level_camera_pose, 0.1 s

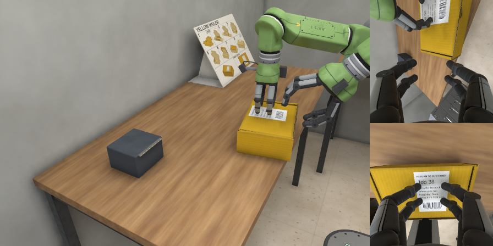R 238 411 830, 0 100 0, 38 0 92, 39, tips 18 -28 146, 18 28 147, -18 27 146, -18 -28 147. L 274 341 661, -62 74 26, 69 67 -28, 59, tips 18 38 146, 18 -38 146, -18 -37 147, -18 38 146. Base. Camera 512, -2 48 87, 100 5 0
R560603458500600500538500592039t500500500i500500500m500500500r500500500 L568585415438574526569567472059t500500500i500500500m500500500r500500500 B500500500

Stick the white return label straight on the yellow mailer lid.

R558606458500600500538500592040r500500499 L568585415438574526569567472060t500501500
